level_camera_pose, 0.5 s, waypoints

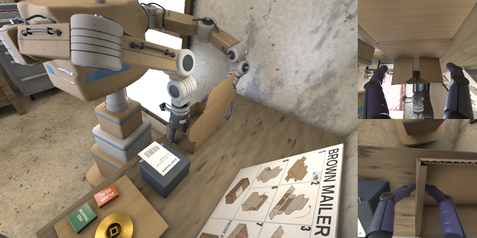R 29 485 439, 2 100 3, 63 -3 77, 6, tips 0 -10 145, 0 13 146. L 199 473 629, -48 67 -57, 77 0 -64, 126, tips 0 72 146, 0 -74 146. Base. Camera 1357, 4 65 76, 100 -7 0
R507621360502600503563497577006t500500500i500500500 L550618407452567443577500436126t500500500i500500500 B500500500

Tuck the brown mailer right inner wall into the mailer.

R509621362499599488564510576060t500472501i500526501 L550618408452567443577500436099t500487501i500522501
